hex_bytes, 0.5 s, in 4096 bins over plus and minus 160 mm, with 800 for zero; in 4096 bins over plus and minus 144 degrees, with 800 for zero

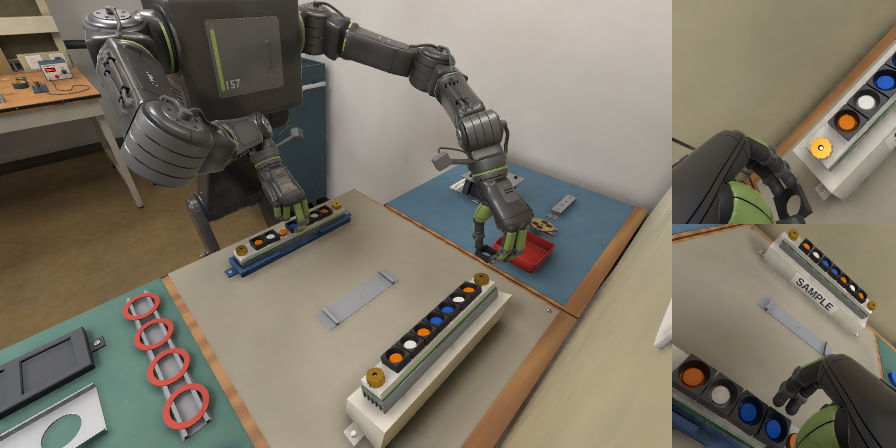R -98 457 603, 1 100 0, 65 0 -76, 36, tips 14 21 124, 23 72 126, 6 72 125, -10 42 57, -22 41 52. L 297 406 449, 1 100 -1, -47 1 88, 24, tips 15 -27 124, 23 -66 125, 6 -65 125, -10 -43 56, -22 -41 51. Base. Camera 520, 1 61 79, 100 -1 0

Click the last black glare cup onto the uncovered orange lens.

40FA546F680080080093080D80C7FF8008008008007F380D80280984A80A7E5843C00C207E67FE7FF7CEE7C800800800800800800800800800800800800800800800800800800
